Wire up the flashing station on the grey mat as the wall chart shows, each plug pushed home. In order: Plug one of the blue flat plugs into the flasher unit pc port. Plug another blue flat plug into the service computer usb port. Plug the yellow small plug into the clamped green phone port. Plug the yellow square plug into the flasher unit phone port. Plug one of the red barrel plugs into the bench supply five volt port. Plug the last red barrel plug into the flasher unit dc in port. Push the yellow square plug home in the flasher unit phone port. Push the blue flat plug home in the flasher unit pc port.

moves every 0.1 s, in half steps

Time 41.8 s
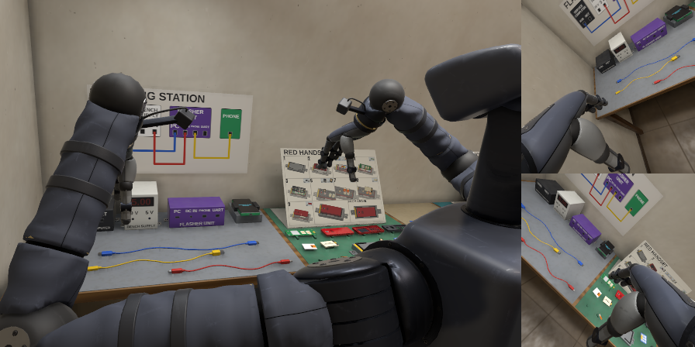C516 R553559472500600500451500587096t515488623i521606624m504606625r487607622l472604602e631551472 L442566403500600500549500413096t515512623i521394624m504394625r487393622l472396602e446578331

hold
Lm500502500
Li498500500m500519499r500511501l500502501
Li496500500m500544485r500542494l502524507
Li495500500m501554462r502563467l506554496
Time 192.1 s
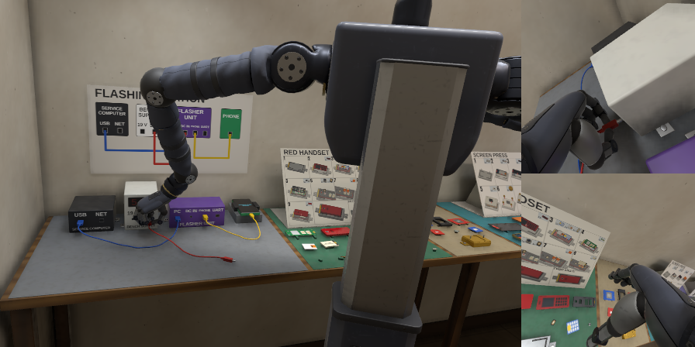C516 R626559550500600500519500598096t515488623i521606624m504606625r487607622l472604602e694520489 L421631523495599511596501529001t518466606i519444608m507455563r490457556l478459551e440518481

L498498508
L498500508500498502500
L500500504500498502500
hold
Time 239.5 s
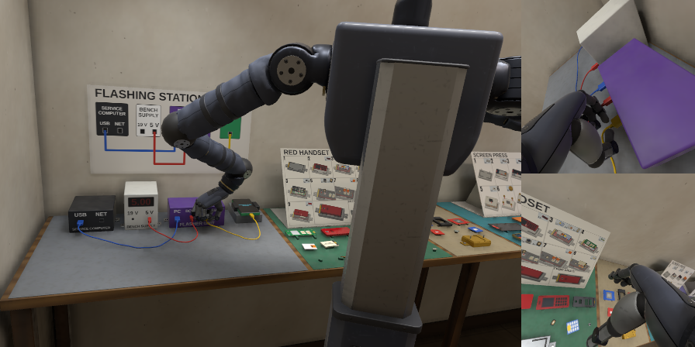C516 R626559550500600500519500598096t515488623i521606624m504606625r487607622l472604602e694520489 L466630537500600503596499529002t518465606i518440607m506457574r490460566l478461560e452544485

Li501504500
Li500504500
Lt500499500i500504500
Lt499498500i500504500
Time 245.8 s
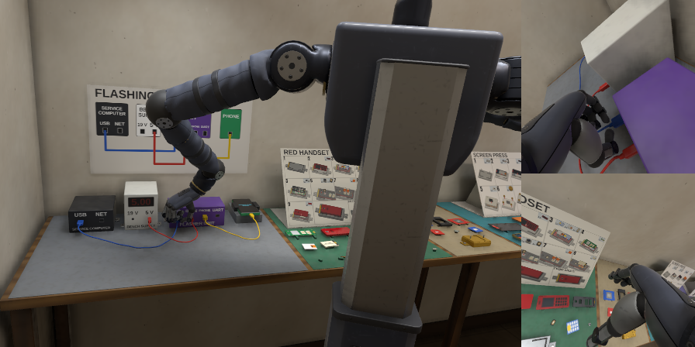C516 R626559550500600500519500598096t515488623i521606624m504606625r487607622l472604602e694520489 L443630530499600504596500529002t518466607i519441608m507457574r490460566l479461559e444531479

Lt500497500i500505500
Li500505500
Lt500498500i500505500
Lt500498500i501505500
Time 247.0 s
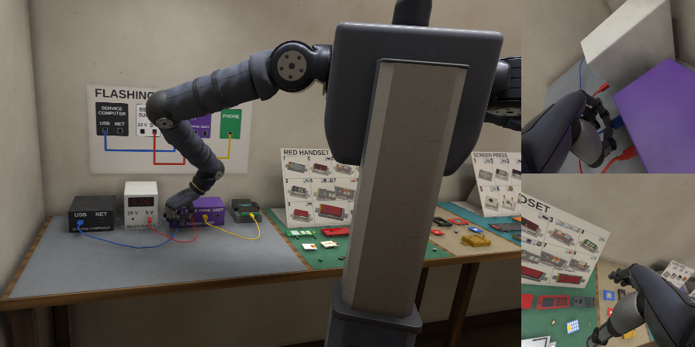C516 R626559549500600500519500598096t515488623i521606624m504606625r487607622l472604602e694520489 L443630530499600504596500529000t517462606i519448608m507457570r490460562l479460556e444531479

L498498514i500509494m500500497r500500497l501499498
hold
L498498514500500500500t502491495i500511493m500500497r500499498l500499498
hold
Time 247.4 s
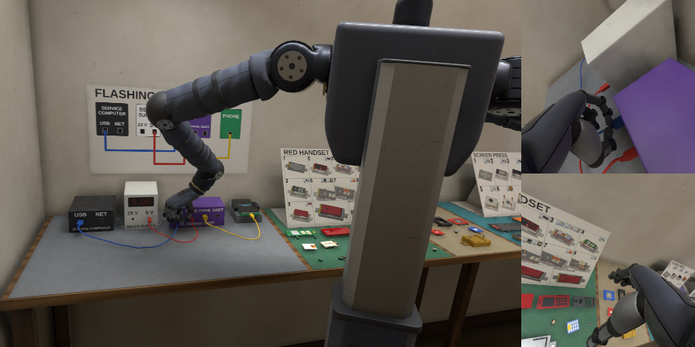C516 R626559549500600500519500598096t515488623i521606624m504606625r487607622l472604602e694520489 L443630530499600503596500530000t516463606i522448609m507457567r490459559l479459553e444532479

Lt502489494i498511493m500500497r500499498l500499498
Lt503488494i500511492m500499498r500499498
L498498516
hold
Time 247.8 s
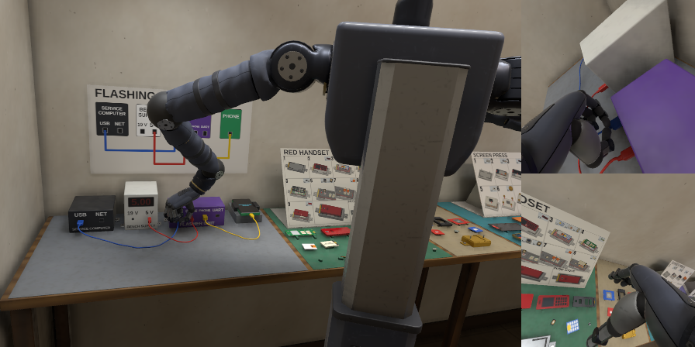C516 R626559549500600500519500598096t515488623i521606624m504606625r487607622l472604602e694520489 L443630530499600503596500529000t514462606i519448609m507456564r490458557l478458552e444532480

L498498514502500500500i503512492m500499499r500499499l500500499
L498500516
hold
L497498518
hold
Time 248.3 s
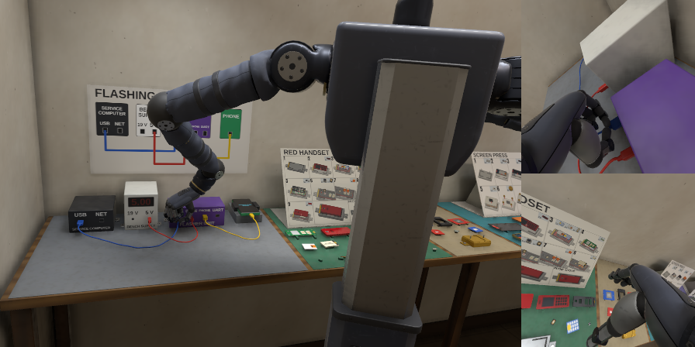C516 R626559549500600500519500598096t515488623i521606624m504606625r487607622l472604602e694520489 L443630530499600503596500529000t514462606i519448609m507455563r490458557l478458551e444532480

hold
L498500506500500500500t504490495i502510493l500500501
L498500508t504498498i501500496m500500502r500501503l501502502
L500500508t503506501i499490499m500500506r500501504l500501504
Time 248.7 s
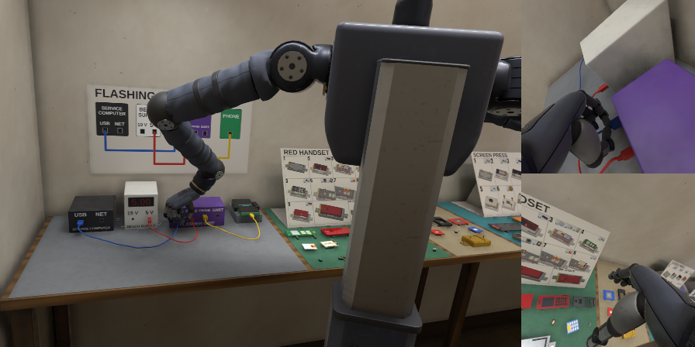C516 R626559549500600500519500598096t515488623i521606624m504606625r487607622l472604602e694520489 L443630530499600503596500530000t515462606i519446608m507455565r490458558l479460553e444532480

L500498506t503509500i498487499m500502509r500502507l500501505
L498498500t502510501i498487501m499501508l500501503
L500498496t501506500i499492500r500501505l500500502
L500494492t500502500i500498500r500500502l500500502
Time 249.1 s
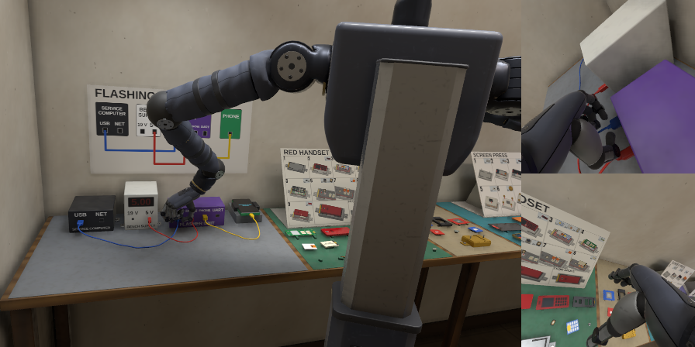C516 R626559550500600500519500598096t515488623i521606624m504606625r487607622l472604602e694520489 L443630530499600503596500529012t518472606i517432607m506456574r490460565l478460557e444531480

R500500500 L500488494i500501500m500500501r500500501
L502482494500500498500i500502500
L504480492l501501502
L504476490
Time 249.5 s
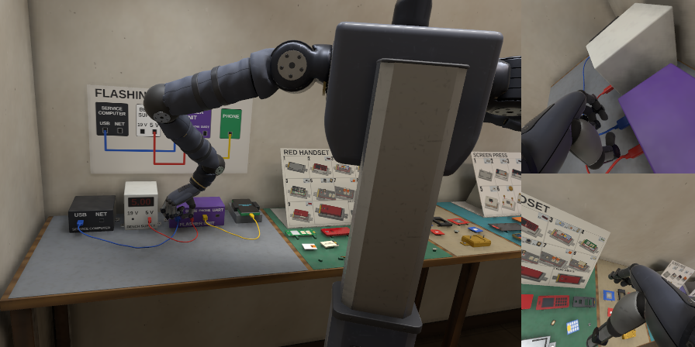C516 R626559550500600500519500598096t515488623i521606624m504606625r487607622l472604602e694520489 L444626529499600503596500529012t518472606i518434608m506456574r490460566l479461559e442527479

L504474488498500500500
L506470484
L509468478498500498500
L511468474
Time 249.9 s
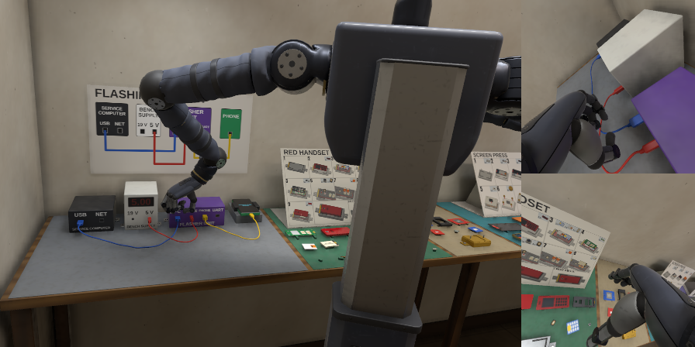C516 R626559550500600500519500598096t515488623i521606624m504606625r487607622l472604602e694520489 L445619525500600502596499529012t518472606i518434608m506456574r490460566l479461560e440520480

L511470472498500500500
L511474474
L509480478498500500500
L504488488
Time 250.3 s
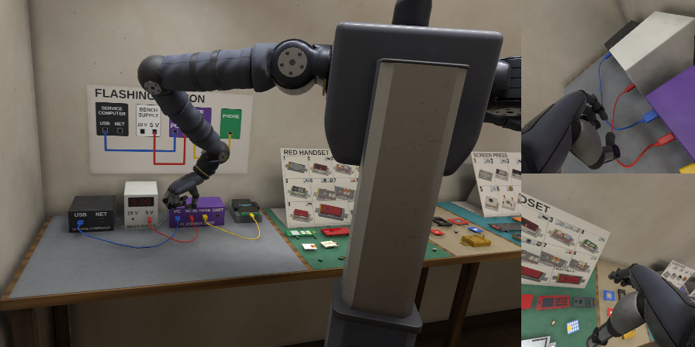C516 R626559550500600500519500598096t515488623i521606624m504606625r487607622l472604602e694520489 L447614520500600501596500529012t518472606i518434608m506456574r490460566l479461560e439511481

hold
hold
hold
L502496496500502500500t499509500i499492500
L504492490t497515505i497483507
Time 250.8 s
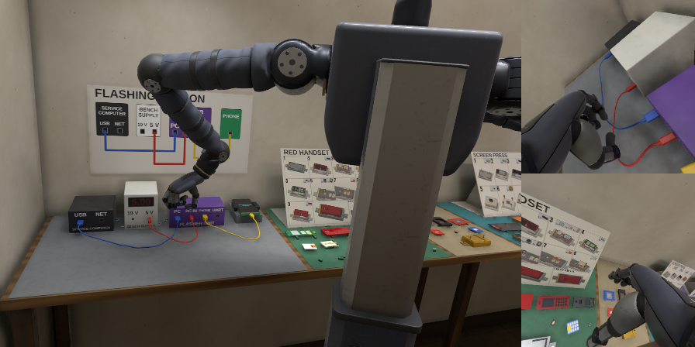C516 R626559550500600500519500598096t515488623i521606624m504606625r487607622l472604602e694520489 L447614519500600501596500529012t518472606i517434608m506456574r490460566l479461560e439510481

R502500498 L504490488498502500500t497516513i497478517
L504490486498504498500t499521516i499475515
L504488484500504500500t499524511i501482507
L504486484500504500500t501519504
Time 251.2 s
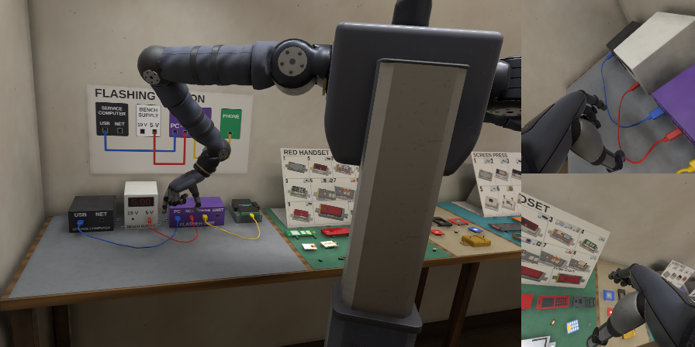C516 R626559550500600500519500598096t515488623i521606624m504606625r487607622l472604602e694520489 L448611516500600501596500526058t515501624i515400625m506456574r490460566l479461560e438505482

L505486482500504500500t500509500i500494499
L507486480500504500500t500504499
L507484482500504500500
L505484482500504500500
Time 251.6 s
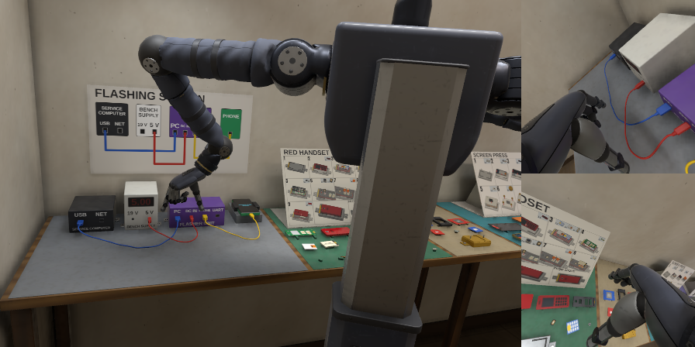C516 R626559550500600500519500598096t515488623i521606624m504606625r487607622l472604602e694520489 L450608512500600501597500523070t515512623i515396624m506456574r490460566l479461560e439499483

L507484480500504500500
L507484480498504500500
L505484480498504500500
L505484480500504500500
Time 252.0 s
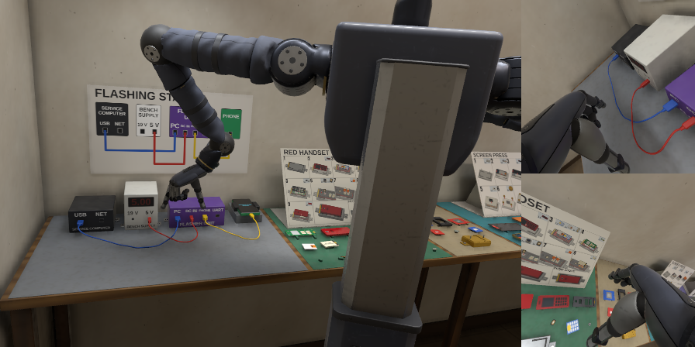C516 R626559550500600500519500598096t515488623i521606624m504606625r487607622l472604602e694520489 L451604508500600500598500520071t515512623i515396624m506456574r490460566l479461560e439493485

L507484480500506500500
L507484480
L505484480500504500500e502480496
L505484482500506500500e497486482
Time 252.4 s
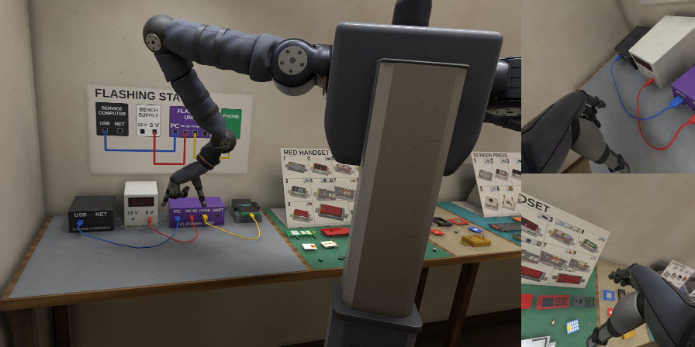C516 R626559550500600500519500598096t515488623i521606624m504606625r487607622l472604602e694520489 L452601503500600500599500517071t515512623i515396624m506456574r490460566l479461560e440487485

L504486484e495488480
L505488482500504500500e498492486
L504488484e498486490
L504488486498502500500e498486490
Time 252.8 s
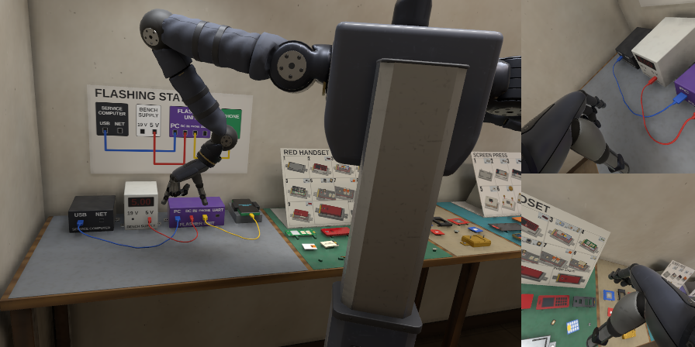C516 R626559550500600500519500598096t515488623i521606624m504606625r487607622l472604602e694520489 L453598500500600500599500514071t515512623i515396624m506456574r490460566l479461560e440485482

L504490488498504500500e498490490
L504492490e498494490
hold
hold
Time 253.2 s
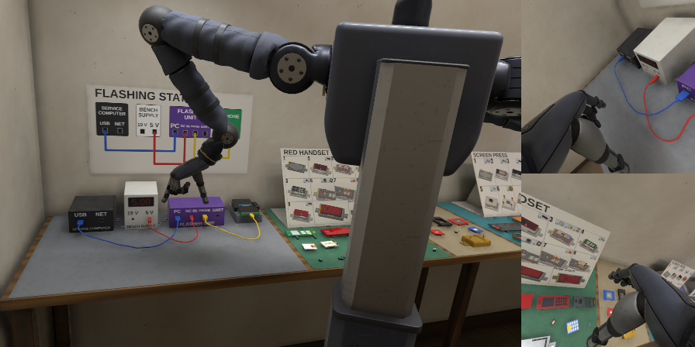C516 R626559550500600500519500598096t515488623i521606624m504606625r487607622l472604602e694520489 L454596498500600499599500512071t515512623i515396624m506456574r490460566l479461560e440483480

hold
hold
hold
hold
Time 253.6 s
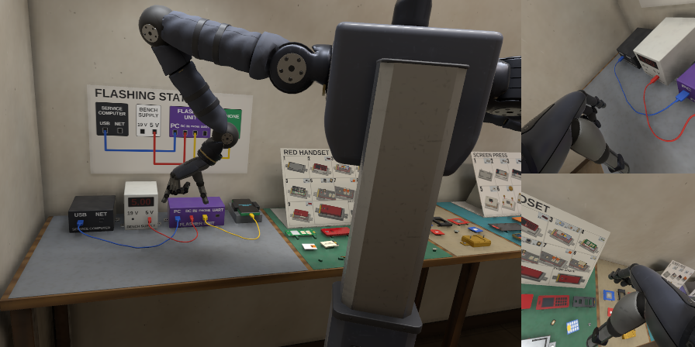C516 R626559550500600500519500598096t515488623i521606624m504606625r487607622l472604602e694520489 L454596498500600499599500512071t515512623i515396624m506456574r490460566l479461560e440483480

hold
hold
hold
hold
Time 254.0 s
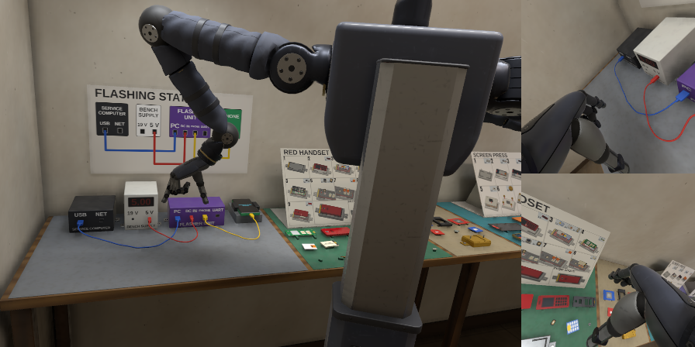C516 R626559550500600500519500598096t515488623i521606624m504606625r487607622l472604602e694520489 L454596498500600499599500512071t515512623i515396624m506456574r490460566l479461560e440483480

done
